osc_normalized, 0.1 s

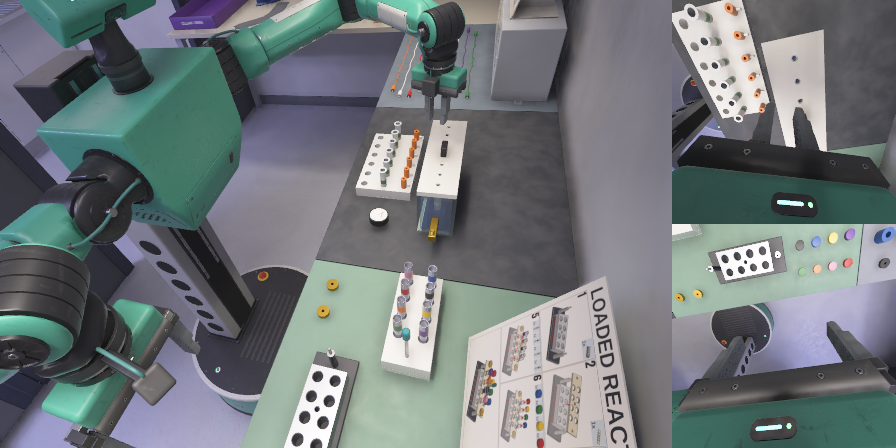R 381 -480 321, 0 0 -100, 0 -100 0, 110. L 608 267 210, 1 0 -100, 93 -36 1, 26. Base. Camera 680 -546 748, -30 61 -74, 95 28 -15

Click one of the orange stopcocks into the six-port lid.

[0.000, 0.000, 0.000, 0.000, 0.000, 0.000, -1.00, -0.046, 0.094, -0.041, -0.001, -0.001, -0.210, 0.54, 0.000, 0.000, 0.000]
